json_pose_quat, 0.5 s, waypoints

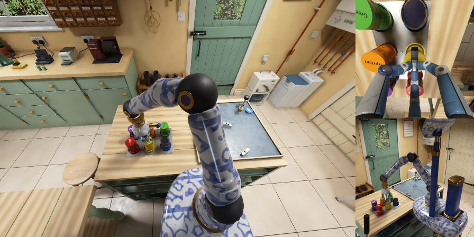R 401 298 121, 1 -3 -100, -88 48 -2, 9, tips 0 -13 145, 11 6 145, -11 6 145. Base. Head -4 50. Camera 17 145 743, 64 -5 -77, -8 -100 0
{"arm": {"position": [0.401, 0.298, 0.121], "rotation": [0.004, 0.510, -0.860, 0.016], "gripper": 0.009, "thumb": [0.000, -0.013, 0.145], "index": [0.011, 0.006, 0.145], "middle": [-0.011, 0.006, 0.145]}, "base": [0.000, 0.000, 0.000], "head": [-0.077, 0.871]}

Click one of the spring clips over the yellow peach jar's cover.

{"arm": {"position": [0.401, 0.297, 0.105], "rotation": [0.003, 0.510, -0.860, 0.016], "gripper": 0.000, "thumb": [0.000, -0.001, 0.138], "index": [-0.006, -0.003, 0.134], "middle": [0.006, -0.004, 0.134]}}
